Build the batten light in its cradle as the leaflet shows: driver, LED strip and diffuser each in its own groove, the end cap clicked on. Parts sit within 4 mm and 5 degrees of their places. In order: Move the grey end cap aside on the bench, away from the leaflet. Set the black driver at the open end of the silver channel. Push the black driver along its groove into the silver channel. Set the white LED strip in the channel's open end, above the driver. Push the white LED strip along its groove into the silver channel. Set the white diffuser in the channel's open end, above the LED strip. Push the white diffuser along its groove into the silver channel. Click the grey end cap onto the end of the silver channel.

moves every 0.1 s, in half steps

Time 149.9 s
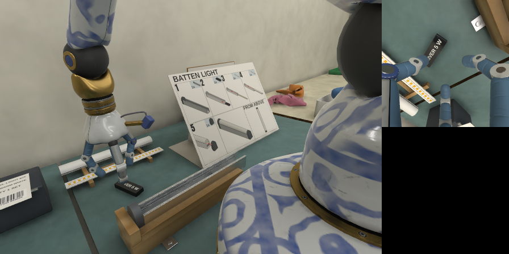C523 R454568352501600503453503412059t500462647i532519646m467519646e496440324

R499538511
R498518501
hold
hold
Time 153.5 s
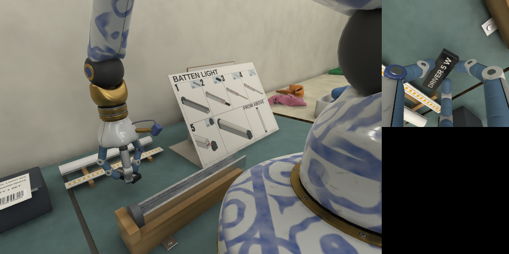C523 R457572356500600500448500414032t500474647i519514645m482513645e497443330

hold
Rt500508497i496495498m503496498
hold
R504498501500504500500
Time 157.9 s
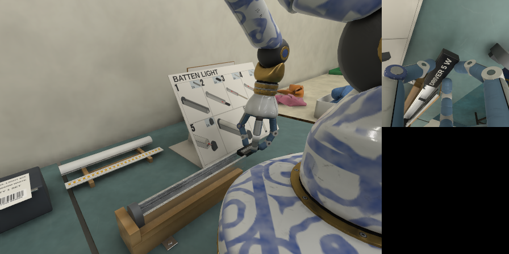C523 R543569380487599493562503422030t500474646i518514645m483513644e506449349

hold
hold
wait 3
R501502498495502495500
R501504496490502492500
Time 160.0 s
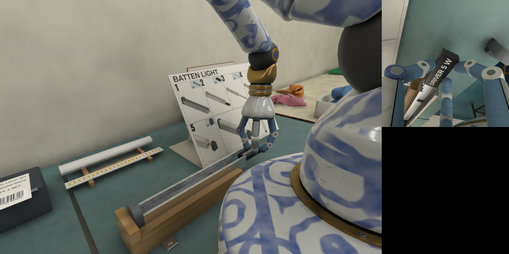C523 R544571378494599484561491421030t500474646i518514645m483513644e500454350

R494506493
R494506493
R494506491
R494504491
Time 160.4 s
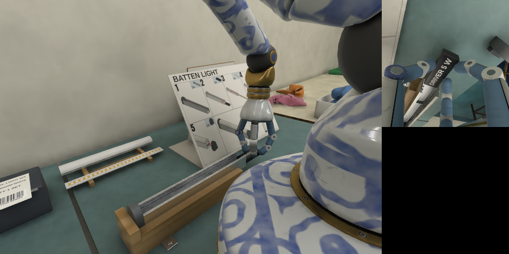C523 R543572377495599485561491422030t500474646i518514645m483513644e500454349

R492500492
R500500500
hold
hold
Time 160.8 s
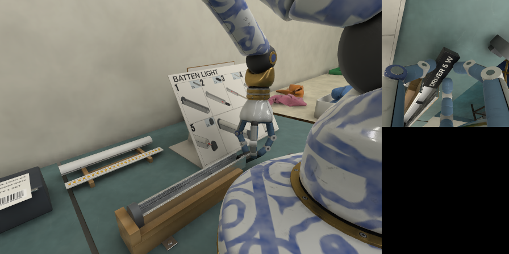C523 R542572377495599485561491422028t500475646i517513644m484513644e499454349

R500498500
hold
hold
R503498505
R506496509501500498500
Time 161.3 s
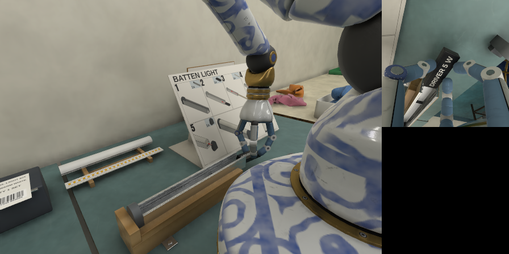C523 R543572377495599485561491422028t500475646i517513644m484513644e500454349

R504492509506498492500
R500486508510498489500
R499486504510498489500
R501490504506498490500
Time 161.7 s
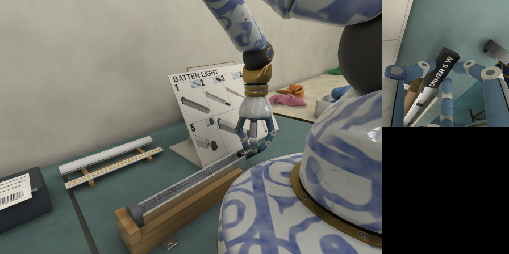C523 R543570379501599490562491422028t500475646i517513644m484513644e497453345

hold
R499498502501500498500
R498498501
hold
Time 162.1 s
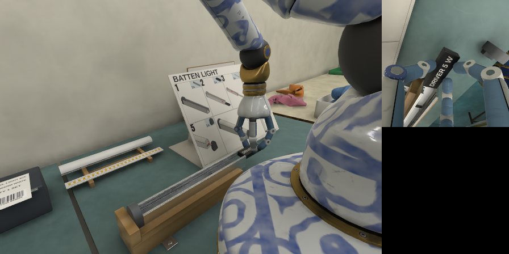C523 R543569379504600491562491422028t500475646i517513644m484513644e496453343

hold
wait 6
R502500501
hold
hold
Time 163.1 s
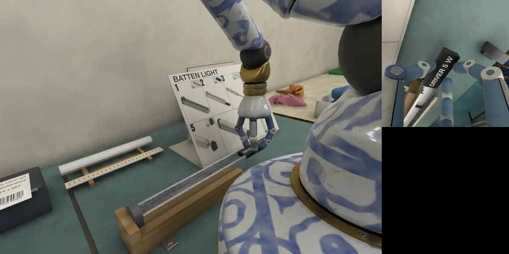C523 R544569379504600491562491422028t500475646i517513644m484513644e496453343

hold
R508508506502500501500
R516518512505500505500
R520530513505500505500
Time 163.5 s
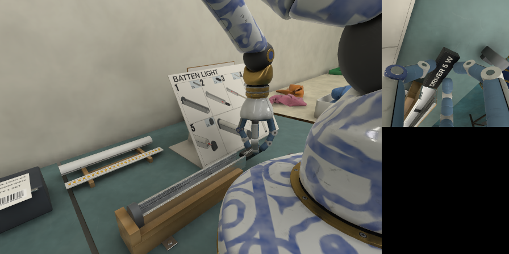C523 R546572381502600494562493422028t500475646i517513644m484513644e498453346

R518538512503498505500
R510536508
R505530503502500501500
R499518498
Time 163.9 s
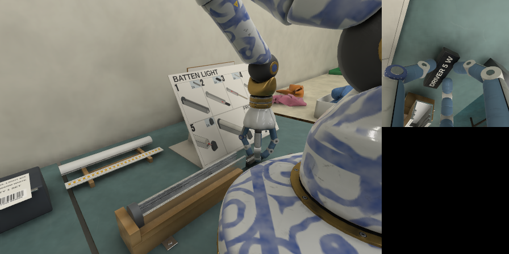C523 R547579382501600495562495422028t500475646i517513644m484513644e501457352

hold
hold
hold
R501500502
R501504502
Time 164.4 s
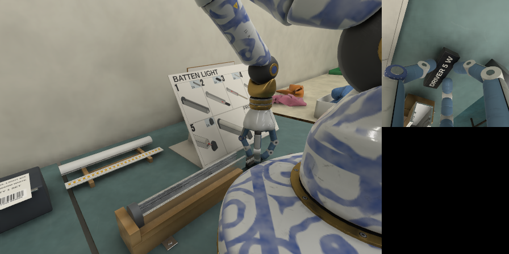C523 R547579382501600495562496422028t500475646i517513644m484513644e501458353

R500508500
R500510500
R500508500
R500500500
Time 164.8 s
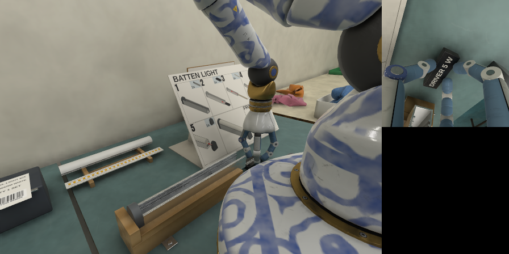C523 R547581382501600495562496422028t500475646i516513644m484513644e501459354

hold
hold
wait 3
Rm502495499
Rt500505499i500496500m500496500
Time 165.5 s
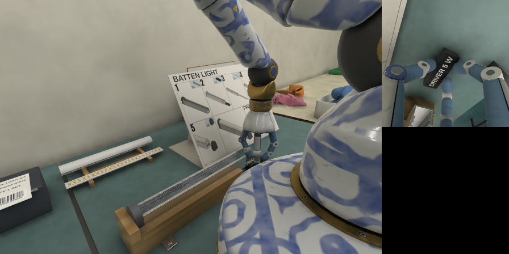C523 R547581382501600495562496422028t500475646i516513644m484513644e501459354

Rt500499499i506500501m494500501
Rt500493500i511503502m488503502
Rt500492500i513504502m487504502
Rt500493501i511504502
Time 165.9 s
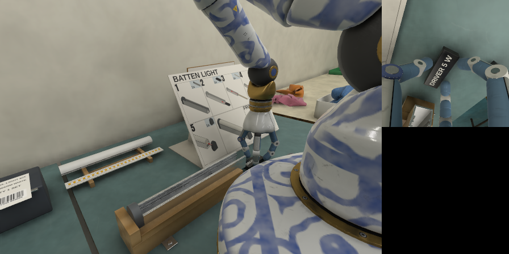C523 R547581382501600495562496422047t500468646i527516646m473516646e501459354

Ri505502501
hold
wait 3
R502504499506496500500
R504506499511494501500
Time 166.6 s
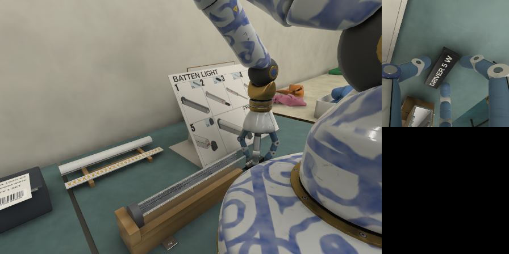C523 R547581382501600496563497423052t500466647i530517647m471517646e501458354

R504506499
R502506501
R501506502
R500506500
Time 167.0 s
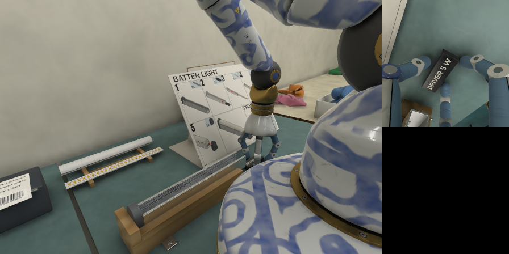C523 R548583383500600500564500424052t500466647i530517647m471517646e502458355

R499506498
R500500500
Ri500501500
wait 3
Ri500500501
R499498498
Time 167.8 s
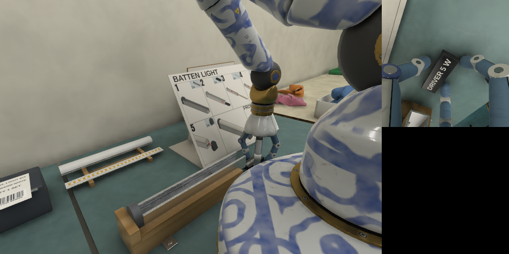C523 R548583383500600500564500424052t500466647i530517646m471517646e502458355

hold
R500498500502500501500
Rt500501500i498499500
Rt500507500i494497500m505497500
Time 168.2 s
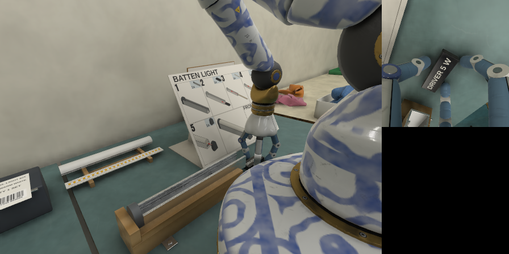C523 R548582382500600501564501424052t500466647i529517647m471517646e503458355

Rt500512500i489494500m510494500
Rt500511500i493496500m510494500
Rt500501499i497498499m504497500
Rt500504498i496496498m502498499
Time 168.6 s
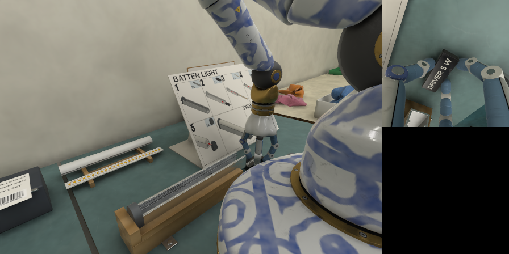C523 R548582382500600501564501424037t500473648i522514648m478514647e503458355

Rt500508497i492494496m505495497
Rt500510497i492494497m506495497
Ri495494497
R500494500t500508497m504494497
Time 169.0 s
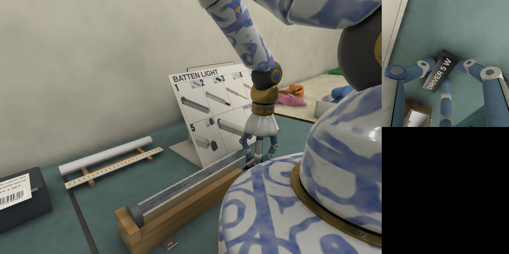C523 R548582382500600501564501424032t500474647i518513646m480513646e503458355

R500486500i495494497m505495497
R500472500
R499458498
R497450497
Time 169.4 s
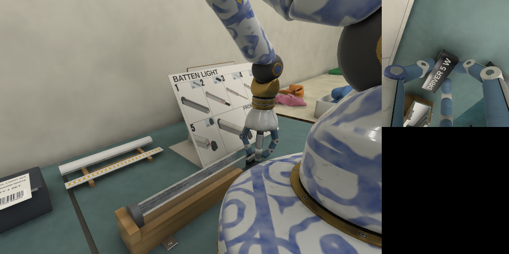C523 R548577382500600501565501424031t500473647i517513645m482513645e503453351

R494454491498502499500
R489468488
R486484485499502498500
R489494488499502498500
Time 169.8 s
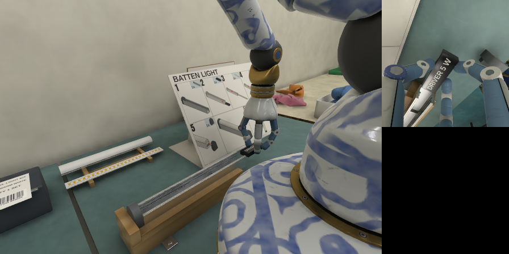C523 R546570380500600500564500423031t500473647i517513645m482513645e502448345

R492498492
hold
hold
hold
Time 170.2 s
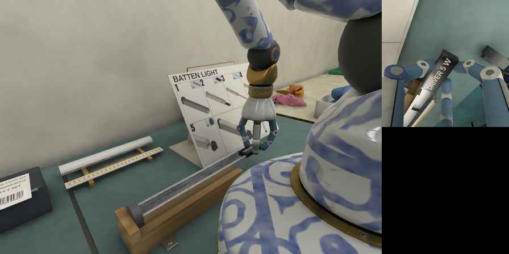C523 R545570379501600500563499422031t500473647i517513645m482513645e501448343

hold
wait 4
R497504497503500503500
R496506493505502505500
R498508492505502505500
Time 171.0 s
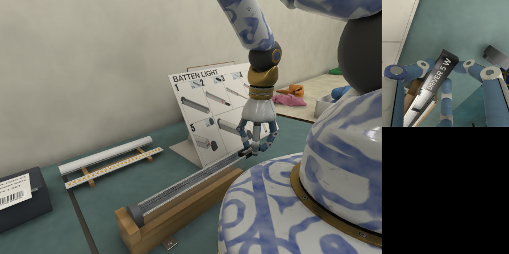C523 R544571379499600502563502422031t500473647i517513645m482513645e502447344

R498508492505502505500
R496506493
R496506491502500501500
R494508491
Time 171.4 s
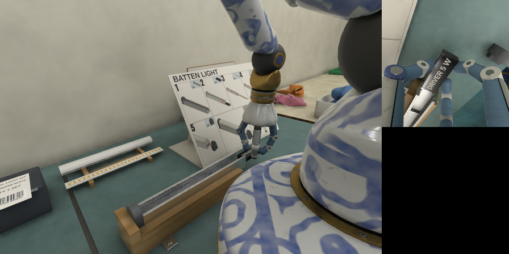C523 R544572377497600504562505422031t500473647i517513645m482513645e504446344

R494508493
R494506493
R492500494
R500500500m502495499
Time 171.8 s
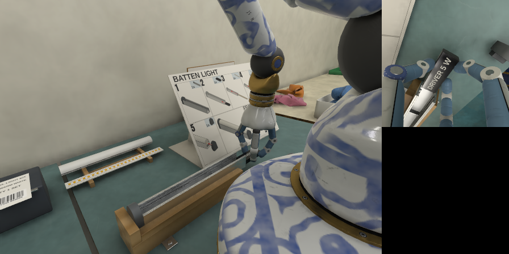C523 R542573376497600505562506422030t500473647i517513645m483513645e503446344

R502498501
hold
R500498500
hold
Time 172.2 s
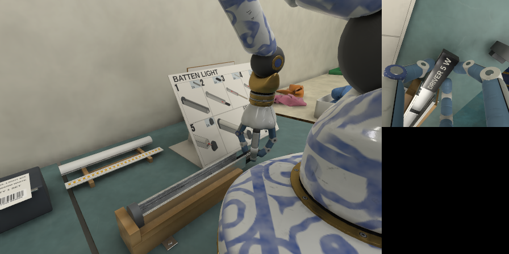C523 R543573376497600505562506422030t500473647i516513645m483513645e503446344

Ri498494499
hold
R503498503
R508496506499500502500
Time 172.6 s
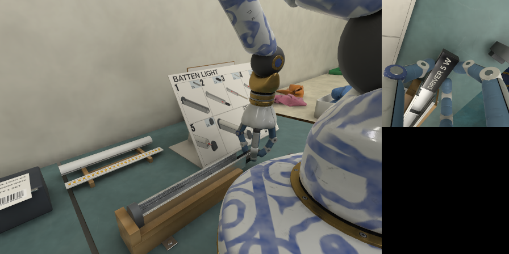C523 R543573376497600505562506422030t500473647i516513645m483513645e504446344

R511492510
R509488510497500505500m501494499
R504488507
R503492503499502502500
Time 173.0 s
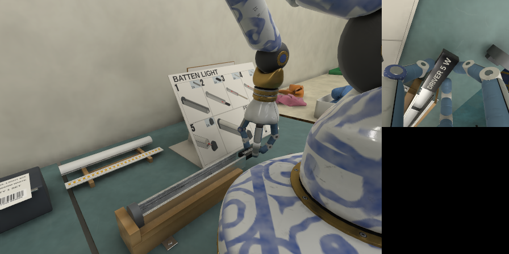C523 R544571378494600503562506422030t500473647i516513645m482512645e506446346

Ri497495498m503496498
hold
hold
hold
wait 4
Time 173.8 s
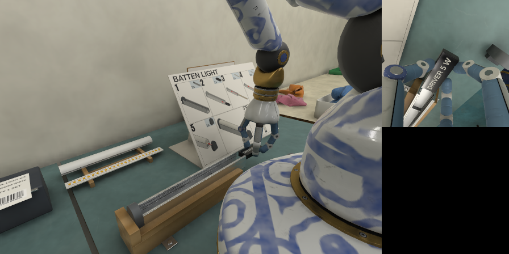C523 R545571378494600503561506421030t500473647i516513645m483513645e506446346

R497504497499498498500
R494506493
R494508491501498498500
R494506493
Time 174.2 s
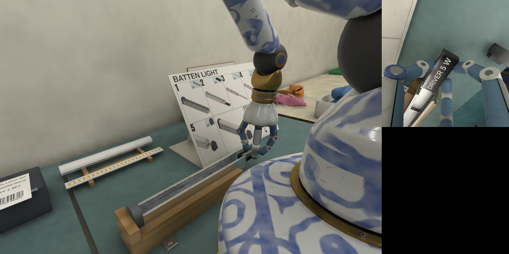C523 R544572377495600503562506422030t500473647i516513645m483513645e505446345

R494506493
R494508493
R494508493
R492502494
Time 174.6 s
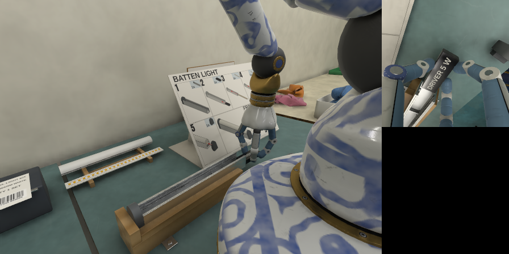C523 R542574375495600503562505422030t500473647i516513645m483513645e504447345

R492496494
R490496492
R490498492
R492500492
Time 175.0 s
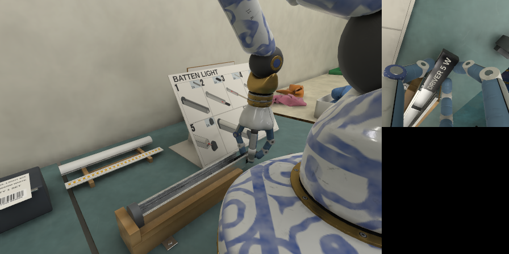C523 R540573374495600503562506422030t500473647i516513645m483513645e503446343

R492500494
hold
R498498499
hold
hold
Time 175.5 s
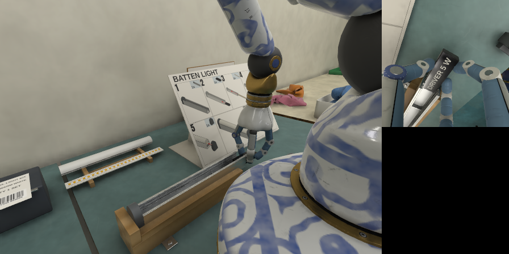C523 R540573373495600503562506422030t500473647i516513645m483513645e503445342

R500500500t500507498i498496498m501497499
Rt500502500i499499500m500499500
Rt500499500i501500500m499500500
Rt500499500i501500500m499501500
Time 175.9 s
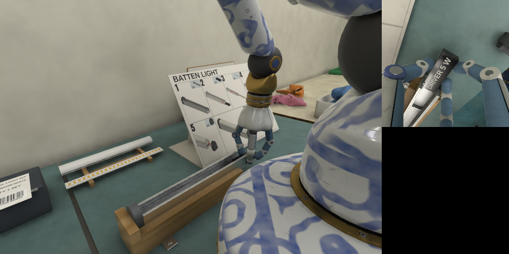C523 R540573373495600503562506422032t500471648i516513645m482513645e503445342

Rt500498499i502501500m498501500
Rt500498499i503501500m498501500
Rt500497500i503501500m497501500
Rt500499500i505502500m496501500
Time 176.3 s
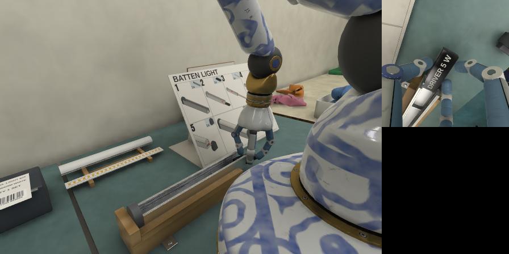C523 R540573373495600503562506422037t500469647i519514645m480515645e503445342

R500500500498498501500t500499500i507502501m494501501
R503498503496492501500t500494499i511504501m490504501
R504498507491482504500t500494500i509503501m491504501
R509496512484466510500t500496500
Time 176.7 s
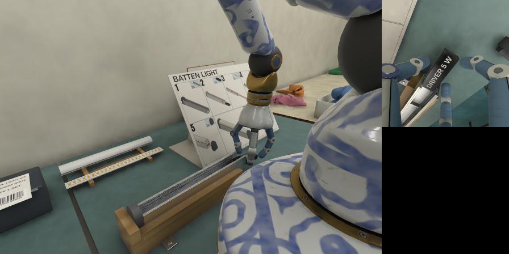C523 R540573374493600498569504428054t500464647i530518646m470518646e504446344

R513494517481452515500i503501500
R510496516482446525500
R503498512484450533500
R497496505488464532500
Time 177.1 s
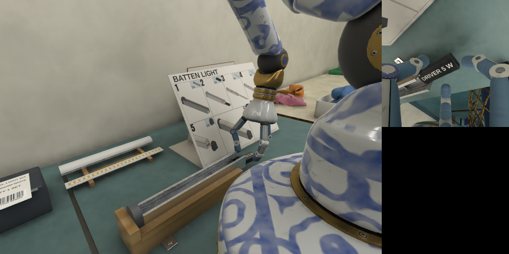C523 R541572377478596481589512456057t500463647i531519646m469519646e512450355

R493492498490478525500
R487488489489490521500
R482488486486498518500
R474488480482500519500
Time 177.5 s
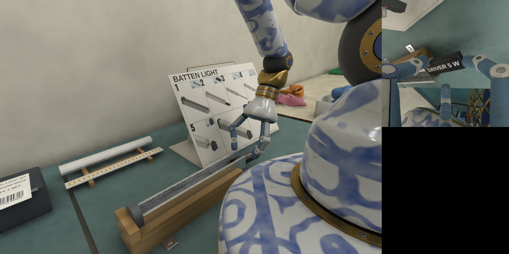C523 R537570374466589471590521461058t500463647i532519646m469519646e517451359

R468488473483500521500
R468490473485502521500
R469494475488502516500
R474496478492500508500
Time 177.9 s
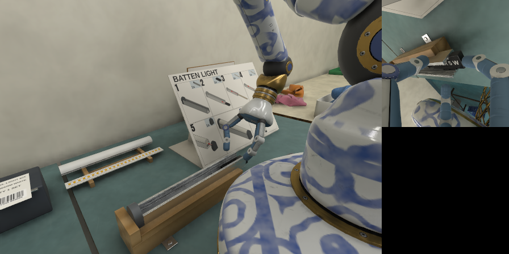C523 R530568368455581462586528458058t500463647i532519646m469519646e520452362

R476496479
R479496483499500502500
R482498486
R489498490
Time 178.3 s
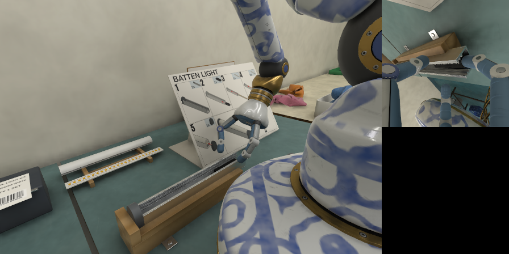C523 R526567365454580461586529458058t500463647i532519646m469519646e518451360

hold
R500500500
hold
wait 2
R510494508
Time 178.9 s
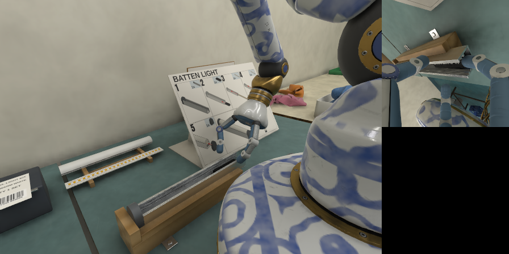C523 R526567365454580461586529458057t500463647i532519646m469519646e518451359

R519490518
R527482526501500498500e507500502
R525476531505502495500e503492495
R494464531510504491500e487470466
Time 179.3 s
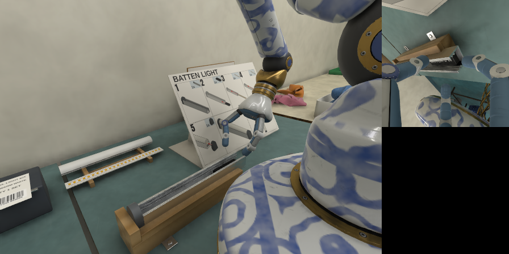C523 R531564370455581463586528458057t500463647i532519646m469519646e519450360

R457456526517508485500
R419454513523510477500
R392454499528514474500
R377462481529518476500
